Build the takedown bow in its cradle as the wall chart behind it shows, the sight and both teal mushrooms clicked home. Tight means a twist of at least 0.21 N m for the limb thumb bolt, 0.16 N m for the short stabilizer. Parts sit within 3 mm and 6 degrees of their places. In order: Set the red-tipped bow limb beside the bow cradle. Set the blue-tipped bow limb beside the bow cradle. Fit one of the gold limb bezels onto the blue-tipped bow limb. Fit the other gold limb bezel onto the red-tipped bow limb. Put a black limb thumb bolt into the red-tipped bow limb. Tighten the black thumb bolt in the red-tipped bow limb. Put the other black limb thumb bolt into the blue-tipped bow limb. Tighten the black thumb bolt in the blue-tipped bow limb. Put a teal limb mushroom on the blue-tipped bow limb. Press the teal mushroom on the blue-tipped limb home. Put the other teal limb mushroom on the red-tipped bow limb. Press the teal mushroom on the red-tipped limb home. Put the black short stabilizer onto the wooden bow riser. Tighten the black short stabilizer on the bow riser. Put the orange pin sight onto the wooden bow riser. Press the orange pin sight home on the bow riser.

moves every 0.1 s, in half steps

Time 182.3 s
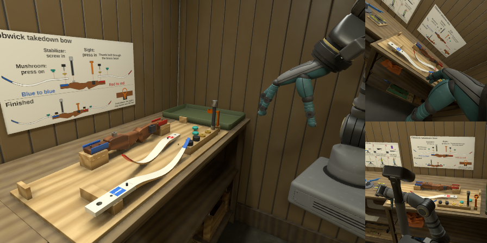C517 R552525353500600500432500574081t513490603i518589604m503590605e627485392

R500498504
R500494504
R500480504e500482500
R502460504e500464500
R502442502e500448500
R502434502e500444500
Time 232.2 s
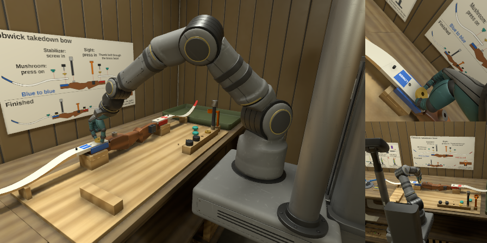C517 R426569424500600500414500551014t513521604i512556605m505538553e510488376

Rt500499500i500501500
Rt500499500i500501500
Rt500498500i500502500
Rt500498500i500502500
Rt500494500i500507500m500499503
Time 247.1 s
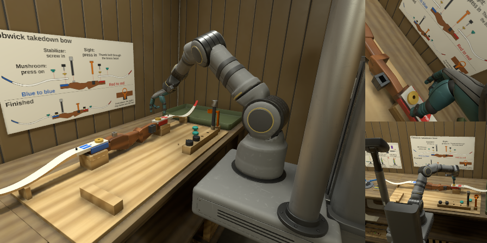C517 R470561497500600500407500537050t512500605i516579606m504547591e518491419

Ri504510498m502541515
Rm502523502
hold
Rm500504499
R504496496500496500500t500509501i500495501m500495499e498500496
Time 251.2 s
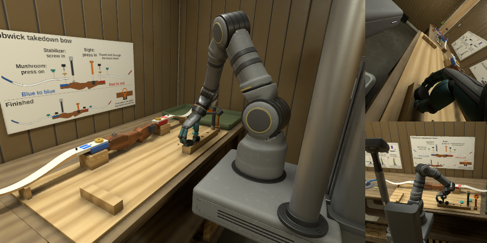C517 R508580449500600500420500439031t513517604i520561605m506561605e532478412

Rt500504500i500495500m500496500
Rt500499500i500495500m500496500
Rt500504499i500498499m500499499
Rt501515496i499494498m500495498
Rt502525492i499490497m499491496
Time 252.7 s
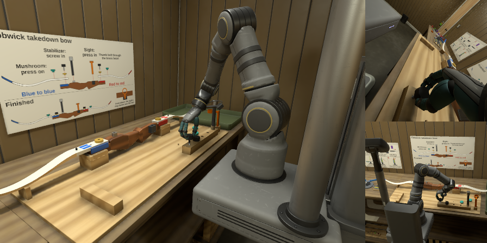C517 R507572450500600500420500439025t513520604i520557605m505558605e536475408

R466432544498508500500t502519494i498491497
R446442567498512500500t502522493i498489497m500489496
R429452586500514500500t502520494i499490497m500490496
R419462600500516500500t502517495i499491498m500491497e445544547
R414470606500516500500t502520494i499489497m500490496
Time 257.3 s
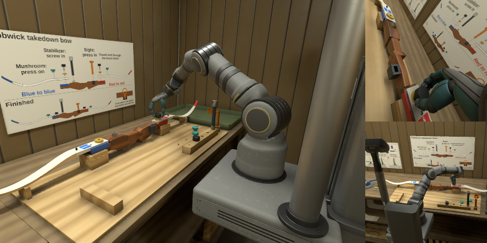C517 R469565497500600500401500511025t513520604i520557605m506558605e519499427

R500502500500646498500t502526491i498488496e464440388
R502504500498648498500
R504504502500650498500
R504504502500650500500e398566386
R502502504502648500500
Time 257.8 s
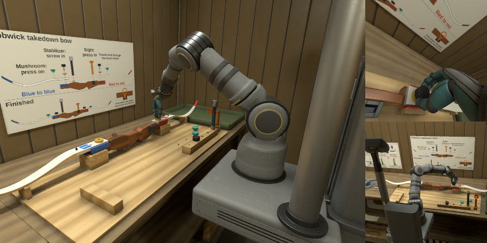C517 R469566497500600498459502591025t512521604i520558605m506559604e508494406

R500500502504648498500
R498500502504648498500
R500500502502650496500
R500502502502646496500t503519495i498490498m499490497
R502502502500628496500t502507499i500497499m500496499
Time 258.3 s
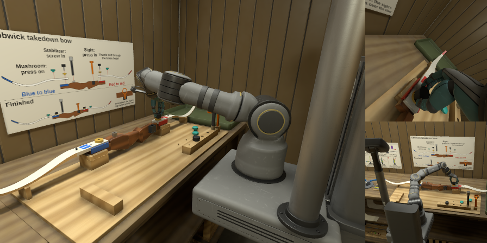C517 R469565497499600499555501583025t511520604i520557605m506559605e494519402

R504502500500602496500t501500500i500501500m500501500
R504502498500550498500t501499500i500502500
R504502498500496498500t501499500i500502500m500502500
R502502498498440500500t502498500i500503500m500502500e469482412
R502500498500396500500
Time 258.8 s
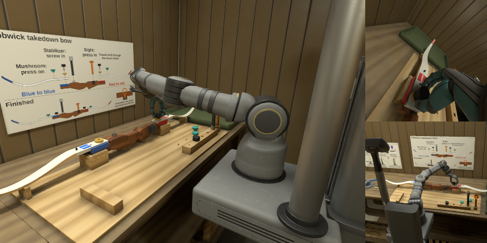C517 R469566497499600500566501575031t512518604i520561605m506562605e496523412

R504498498500370500500i500501500
R506498498502356500500t500499500e510400420
R508502498502354498500t500499500
R506504500502352498500i500501500
R504502500502352498500
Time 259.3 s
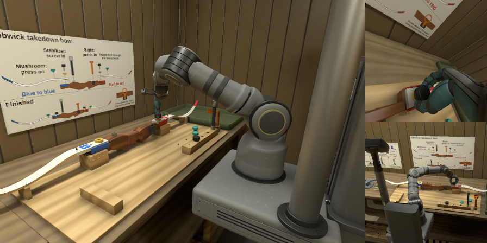C517 R470566497500600498475502597033t512516604i520562605m506562605e499504399

R502496500502352500500m499500500
R500490502504350502500e596446609
R498488502504350504500
R498490504502348504500
R500494504500350502500t500501500
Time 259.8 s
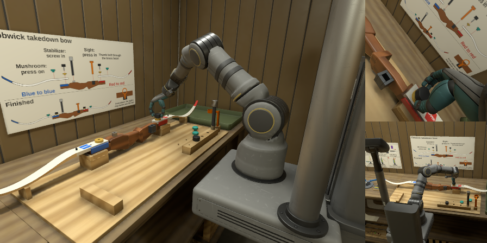C517 R469565496501600500404501528034t512516604i520562605m505562605e516493419

R504498504500362502500t500505500i500496500m500496500
R506500502498384502500t501500500
R508502500498418502500i500496500m500496500
R506502500498452500500t499500500i500496500m500496500
Ri500496500m500496500
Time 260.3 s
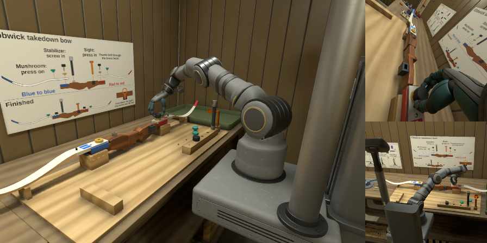C517 R469565497499600500407500464029t513516605i520558605m505558605e521509436

Rt500505500i499499500m500498500
Rt501516497i499494499m500494498
Rt502525493i498490497m500490496
R504502500498506498500t502525492i499487496m500488495
R502502500500528498500t502526491i498485495m500485494
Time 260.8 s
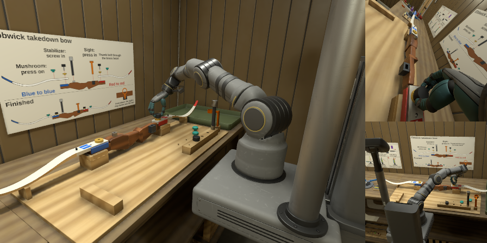C517 R469565497500600500407500463024t513520604i520557605m505557605e522511437

R502500500500558500500e483432449
R502500498500594500500
R502500498500622500500i498486496
R502502498500640500500t502518495i499490498m499489497
R502502498500648498500t502520494i499490497m499489496e464440388
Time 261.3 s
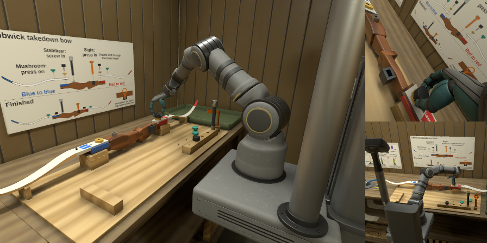C517 R469565497500600500406500533025t512520604i520557605m505557605e518495423

R504504498498650498500t503522493i498488497m499487495
R504504500498648498500t504525492i498487496m500486494e416522385
R502504500500648500500t504526491i498486496m500485494
R500502502502648500500t504525491
R498500500504648498500
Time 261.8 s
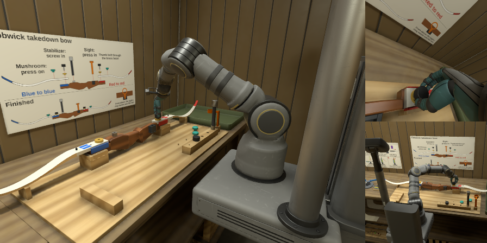C517 R470565497499600498479502598024t513520604i521557605m506557605e503499401

R498500500504650498500
R498500500502650496500
R498502500502646496500t502519494i498491497m499490496
R500502500500626496500t501506499i499497499m500497499
R502502498500598496500t501500500i500501500m500501500
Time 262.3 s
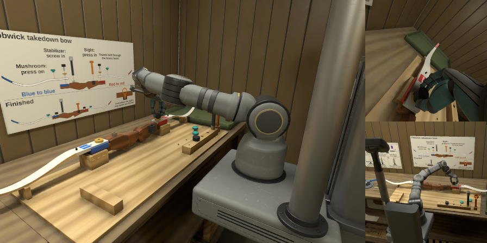C517 R469565497499600500569501572026t511519604i521556605m506558605e495522408

R502502498500544498500t502499500i500502500m500501500
R502502498500490498500t502498500i500502500m500501500e491504481
R502502498500434500500t502498500i500503500m500502500
R502500498500394500500t502496500i500504500m500504500
R504498498500368500500t501497500
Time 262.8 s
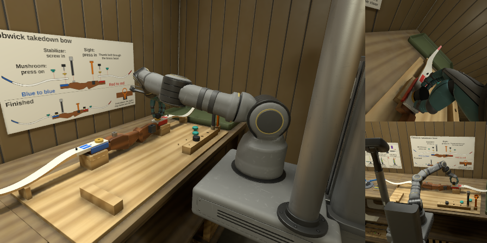C517 R469565497499600499551501586034t513515604i521561605m506562605e495522406

R504500498500356498500t500499500e516394427
R506504498502352498500
R506506500502352498500t500502500m500499500
R506502500502352500500i499500500e606370578
R502496500502352500500
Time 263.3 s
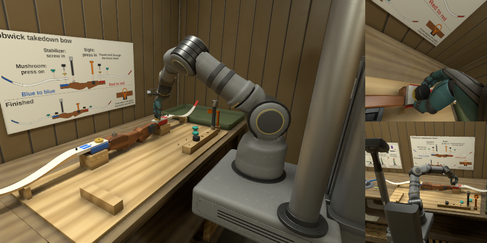C517 R470567497501600498454502589034t513516604i520562605m506562605e504497403

R500490502504350502500
R496490502504350502500
R498492502502348504500m499500500
R500494502500350504500t500501500i500499500m499498500e530576614
R504498502498364502500t500505500i500495500m500494500
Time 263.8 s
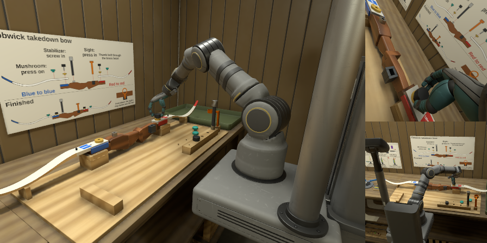C517 R469565497500600501400500506033t513516605i520562605m505561605e519496424

R506500502498386502500t500502500
R506504500498422500500t499500500i500495500m500494500
R506504500498456500500i500495500m500499500
Rt499503500i500499500m500498499
Rt500513497i499494498m500493497
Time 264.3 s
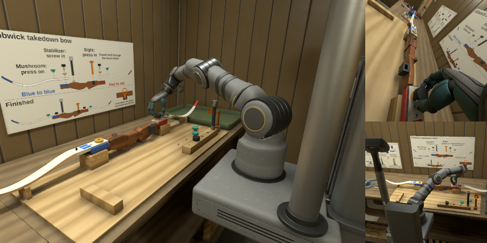C517 R469565497499600500407500463028t513517605i520557606m505557606e521510437

Rt502523494i498490497m500489496
Rt502527491i498487496m499486495
R504502500500508498500m499486494
R504502500500530498500i499486496m499485494
R502500500500560500500
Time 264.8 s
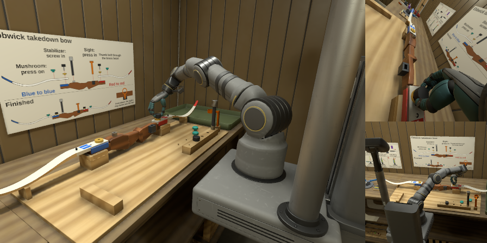C517 R469565497500600500405500470024t513520604i520557605m504557605e521509436

R502502500500596500500
R502502500500624500500e477402399
R502502498500642498500
R504502498500648498500
R504504498498650498500
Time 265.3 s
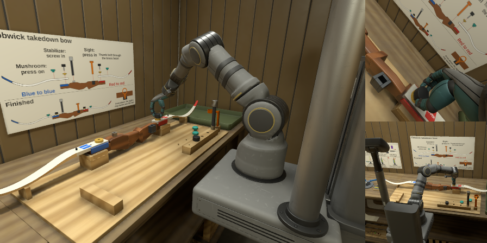C517 R469565497500600500416501554024t512520604i521556605m504556605e517492418

R504504500500648498500e418524386
R502504500500648500500
R500502500502648500500
R500500500502648498500
R498500500502650498500
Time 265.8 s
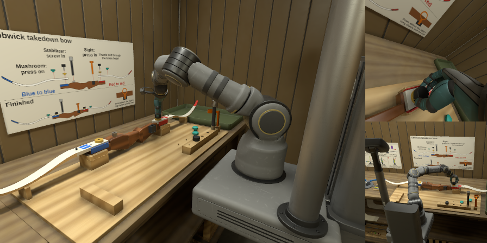C517 R469565497499600498502502600024t513520604i521556605m504556605e499504399

R498500500502650496500
R498502500502644496500t501517495i498491497m500491496
R500502500502624496500t501504499i500498499m500498499
R502502498500594496500t501499500i500501500m500501500
R502502498500538498500t502499500i500502500m500501500
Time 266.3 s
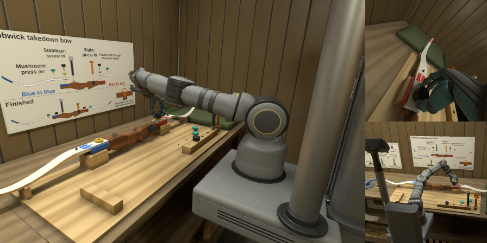C517 R469565497500600501577500563027t511518604i521557605m504558605e497523414

R502502498498484498500t502499500i500502500m500501500e489504477
R502502498498428500500t502498500i500503500m500502500
R502500498500390500500t501496500i500504500m500504500
R504498498500366500500t500497500
R504500498502356500500
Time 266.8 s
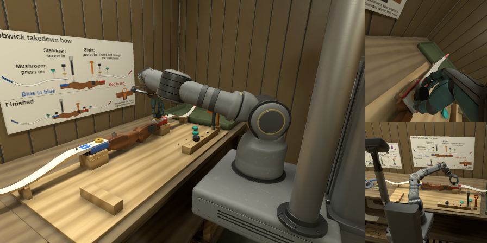C517 R469565497499600499531501595035t513514604i521562605m504562605e494518401

R506502498502352498500t500501500
R506504500502352498500i499500500m501500500e586356539
R504502500502352498500
R502498500502352500500t500501500
R500492502504350502500e594458611
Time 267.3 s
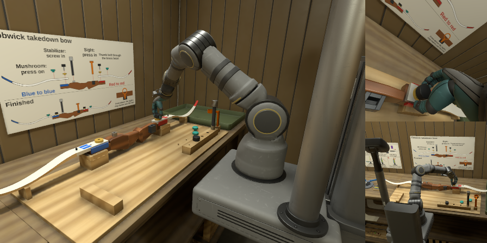C517 R470567497502600498435502576035t513516604i520563605m505563605e509493408

R498488502504350504500e568504610
R498490502502348504500
R500494502500350504500t499501500i500498500m500498500
R504500502498366502500t499505500i500495500m500495500
R508502502498388502500m500495500
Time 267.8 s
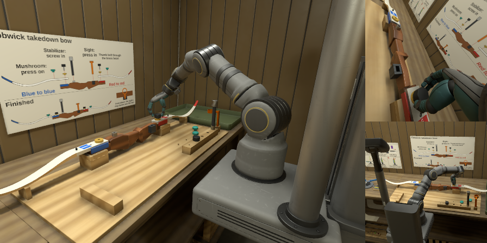C517 R469565497500600501401500487030t513517605i520559605m505560605e520500429

R508502500498426500500t500499500i500495500m500495500
R506502500498458500500i500495500m500495500
Rt499504499i500499499m500498499
Rt500516497i499494498m500494497
Rt502525493i498490497m500490495
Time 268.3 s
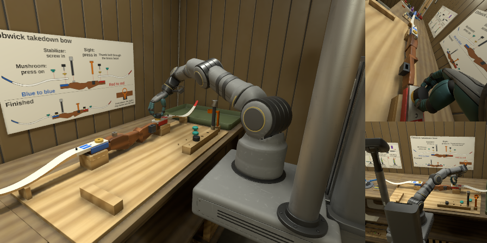C517 R469565497499600500407500462026t513519604i520557605m505557605e522511437

Rt502525493i498487497m500487495
R502502500500510498500t502518495i499489497m500489496
R502502500500534498500t502520494i499488497m499488496
R502502500500564498500t502523492i498487496m499487495
R502502500500600500500t503525492e480402417
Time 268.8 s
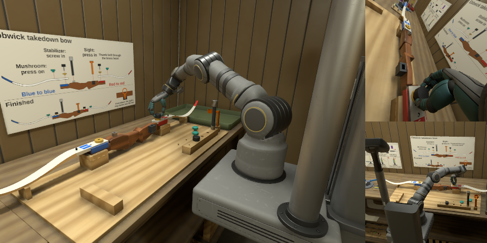C517 R469565497500600500402500482024t513520604i520557605m505557605e521505434

R500502500500626500500t503523492
R502502500500642500500t502518495i498490497m500490496
R502502498500648500500t502521494i498489497m500489496
R504504498500650498500t502524492i498488496m500488495e440482387
R504506500500650498500t503525491i498487496m500487495
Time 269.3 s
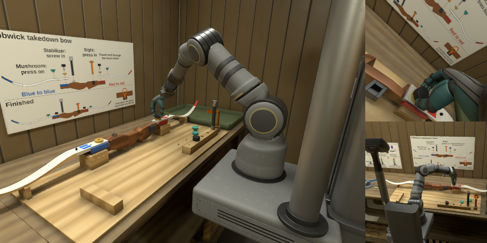C517 R469565497501600499430501571024t513521604i520557605m505557605e515490414

R502504500500648500500
R500502502502648500500t502523492i498486496
R498500502504648500500
R498500502502650498500e430652490
R498500502502650496500
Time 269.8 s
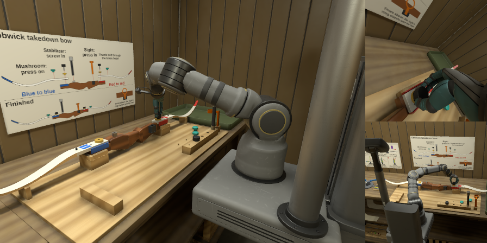C517 R469565497498600499524502597024t513520604i519557605m505557605e496510398

R498502500502642496500t501516496i499492498m500493498
R500502500500622496500t501503500i500499500m500499500
R502502498500590496500t502500500i500501500m500501500
R504504498500534498500t503499500i500502500
R502504498500480498500t503499500i500503500m500501500
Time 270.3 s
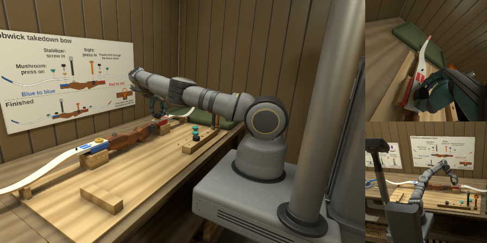C517 R469565498499600500578500563029t513517604i520559605m505559605e499524417

R502502496500424498500t501498500i500503500m500502500e461472396
R502500496500386498500t500497500m500503500
R504500498500364498500t500498500m500502499
R506500498500356498500e523386437
R508504500500354498500
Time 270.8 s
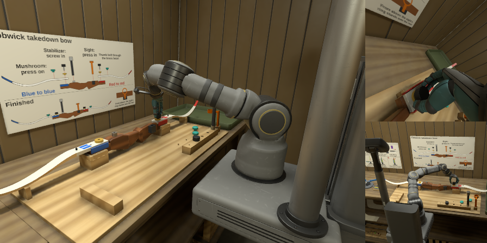C517 R469566497499600498509502600034t514515604i520561605m505562605e495512398

R506504500502352500500t499500500
R504502500502352500500m500500501e612376586
R500494500504350502500
R498490502504350502500t500501500
R498488502504348504500i500499500e566510612
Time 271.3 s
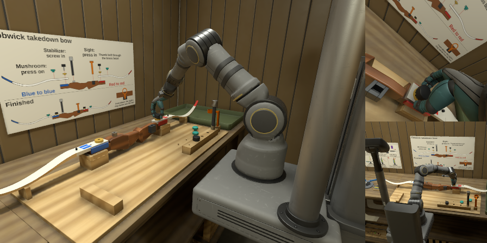C517 R469566496501600499420502560034t513516604i520562605m505562606e514491413

R500492504502350504500
R502496504500352502500t499502500i500498500m501497500
R506500502498368502500t499505500i500495500m500494500
R508500502498392500500t499502500i500495500
R508502500498428500500t499500500i500495500m500494500
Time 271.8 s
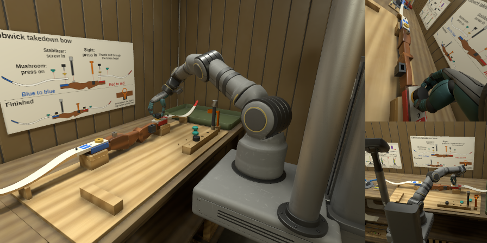C517 R469565497500600501404500473028t513517605i520558606m505558606e521504433

Ri500495500m500499500
Rt500510498i500495499m500495498
Rt501521495i499492498m500491496
Rt503529491i498487496m500486494
Ri498487495
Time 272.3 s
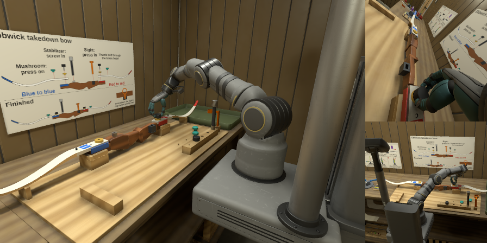C517 R469565497500600500407500462024t513520604i520557606m505557606e522510437

R504502500498512500500i498485495m499485494
R504502500498536500500
R502502500500568500500
R502502500500604498500e480402415
R502502500500628498500
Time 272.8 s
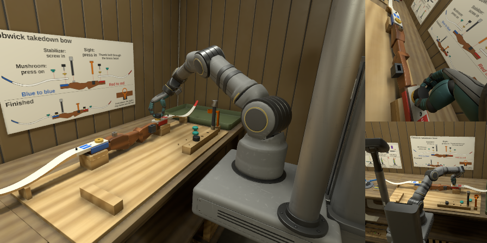C517 R469565497500600500400500491024t513520605i521556605m504556606e521501431

R502502500500642498500t503524492i498487496m500487495
R504504500500648500500t503527490i498486495m500486494
R504504498500650500500e436486386
R504506500500650500500m500485494
R502504500500648500500t503526491i497485495
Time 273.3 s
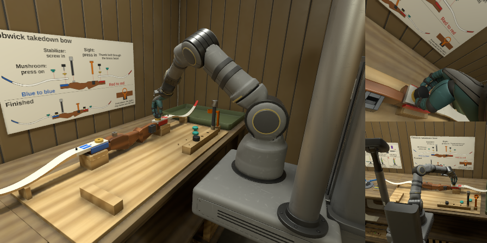C517 R469566497500600499448501585024t513521604i521557605m504557606e511491409

R500502502502648500500
R500500502502648498500
R498500502502650496500
R498500502502650496500
R500502500502640496500t501515496i499492498m501492497
